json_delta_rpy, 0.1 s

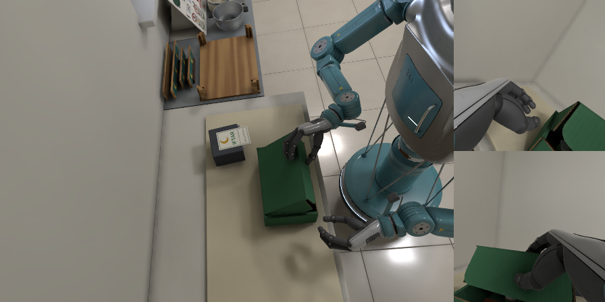R 531 104 172, 53 64 -56, 82 -21 53, 45, tips 17 18 124, 21 75 125, 4 80 125. L 516 302 124, 73 -62 -28, -65 -76 0, 18, tips 15 -31 124, 21 -63 126, 4 -63 125. Base. Camera 694 521 1001, 5 -52 -85, -97 18 -16

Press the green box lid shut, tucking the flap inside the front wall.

{"right": {"position": {"x": 0.1, "y": -0.1, "z": -3.1}, "rotation": {"roll": -0.5, "pitch": -2.8, "yaw": 0.0}, "grip": 0.42}, "left": {"grip": 0.18}}
